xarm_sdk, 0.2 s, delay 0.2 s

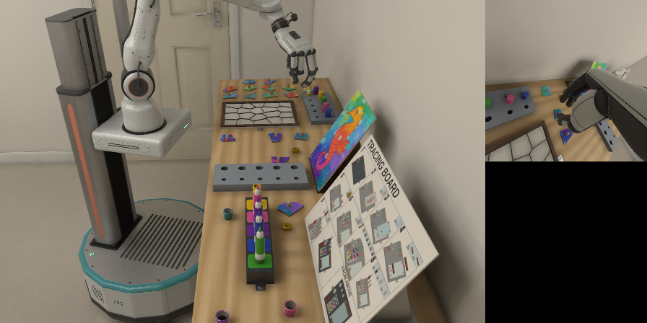R 633 185 188, 5 -6 -100, 84 -54 8, 29, tips 21 42 176, 34 91 178, 9 92 178, -14 57 94, -31 56 84. Base. Camera 869 -1342 766, -25 82 -52, 96 28 -2
arm.set_servo_cartesian([633.3, 184.8, 188.3, 175.6, 1.4, 57.0])
arm.set_gripper_position(180)
arm.move_thumb(20.9, 41.5, 176.4)
arm.move_index(33.6, 91.5, 177.9)
arm.move_middle(8.8, 91.8, 177.8)
arm.move_ring(-13.7, 56.9, 94.0)
arm.move_little(-30.6, 55.9, 84.3)
base.move(0.0, 0.0, 0.0)

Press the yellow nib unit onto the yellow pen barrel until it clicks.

arm.set_servo_cartesian([630.5, 297.0, 184.7, 176.9, 0.0, 51.7])
arm.set_gripper_position(177)
arm.move_thumb(20.7, 41.8, 176.1)
arm.move_index(33.6, 91.0, 177.8)
arm.move_middle(8.8, 92.0, 177.5)
arm.move_ring(-13.7, 57.0, 94.2)
arm.move_little(-30.4, 55.9, 84.3)
base.move(0.0, -0.1, 0.0)
